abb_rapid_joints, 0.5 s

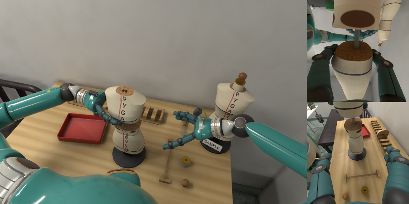R joints 93 86 -78 124 149 -36 27, 391 -74 238, 2 87 -50, 100 -1 1, 126, tips 0 -75 146, 12 74 146, -12 74 146. L joints 41 77 -27 117 -13 48 6, 384 112 285, -4 -100 1, 100 -4 1, 87, tips 0 40 154, 12 -55 151, -12 -74 147. Torso joints 466. Base. Camera -83 -126 834, 69 19 -70, 31 -95 5
T_ROB_R: MoveAbsJ [92.9,86.2,-77.7,123.5,149.1,-35.7,27.5], vmax, fine, tool0;
T_ROB_R: g_MoveTo 126.1;
T_ROB_R: Set_thumb [0.0,-75.0,145.7];
T_ROB_R: Set_index [11.5,74.2,146.4];
T_ROB_R: Set_middle [-11.5,74.4,146.4];
T_ROB_L: MoveAbsJ [41.4,76.6,-26.8,117.1,-13.4,47.6,6.4], vmax, fine, tool0;
T_ROB_L: g_MoveTo 87.3;
T_ROB_L: Set_thumb [0.0,40.0,154.5];
T_ROB_L: Set_index [11.5,-54.9,151.3];
T_ROB_L: Set_middle [-11.5,-74.1,146.5];
Set_torso [466.4];
Set_base [0.0,0.0,0.0];

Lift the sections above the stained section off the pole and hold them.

T_ROB_R: MoveAbsJ [67.3,81.1,-50.1,124.2,157.4,-32.5,71.7], vmax, fine, tool0;
T_ROB_R: Set_thumb [0.0,-74.9,145.8];
T_ROB_R: Set_index [11.5,74.1,146.5];
T_ROB_R: Set_middle [-11.5,74.3,146.5];
T_ROB_L: MoveAbsJ [41.2,76.2,-27.3,116.7,-13.6,47.7,6.3], vmax, fine, tool0;
T_ROB_L: g_MoveTo 72.6;
T_ROB_L: Set_thumb [0.0,27.8,154.1];
T_ROB_L: Set_index [11.5,-37.5,152.1];
Set_torso [468.3];
